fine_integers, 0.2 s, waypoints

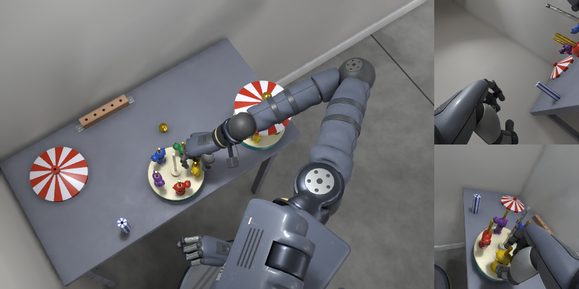R 377 -165 914, -9 26 -96, 83 56 7, 22, tips 15 21 124, 15 73 126, 6 44 74, -10 41 65, -22 40 59. L 240 44 931, 51 61 -60, -63 -21 -75, 25, tips 16 -19 107, 17 -75 107, 6 -43 74, -10 -40 66, -21 -39 59. Base. Camera 104 154 2216, 19 -30 -94, -77 -63 4
37723,-16534,91420,-13617,-25887,-2729,2222,1514,2083,12438,1512,7252,12589,636,4357,7416,-1025,4130,6490,-2154,3969,5852,23986,4389,93057,-19188,11191,-1876,2515,1608,-1884,10684,1660,-7453,10735,616,-4345,7413,-972,-4034,6572,-2147,-3932,5945,0,0,0

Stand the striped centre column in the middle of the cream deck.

37777,-16477,96793,-13599,-25929,-2730,2090,1498,2096,12438,1496,7236,12589,610,4393,7355,-1025,4023,6598,-2113,3924,5927,24026,4370,93012,-19222,11214,-1872,2498,1609,-1956,10682,1634,-7489,10783,617,-4359,7361,-974,-4047,6573,-2130,-3931,5949,14,0,0
